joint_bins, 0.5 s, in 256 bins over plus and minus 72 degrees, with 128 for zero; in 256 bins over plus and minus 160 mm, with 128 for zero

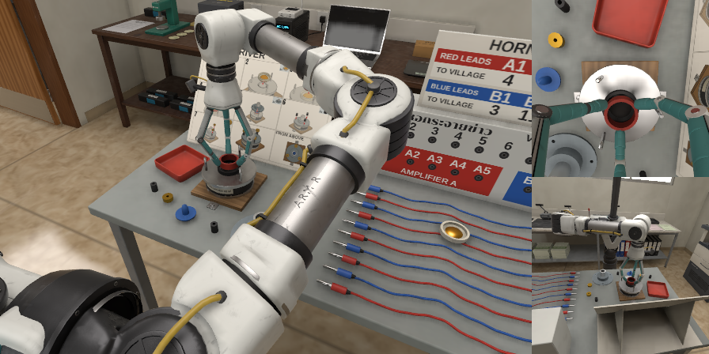R joints 126 25 -97 80 -73 95 -88, 624 -26 910, 0 0 -100, 80 -60 0, 44, tips 0 -27 199, 24 14 199, -26 14 199. Torso joints 154. Base. Camera 0 -333 1385, 75 25 -61, 32 -95 0

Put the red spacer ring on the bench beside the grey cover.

131 130 129 127 130 132 127 42 128 128 128 128 128 128 128 128 128 128 128 128 128
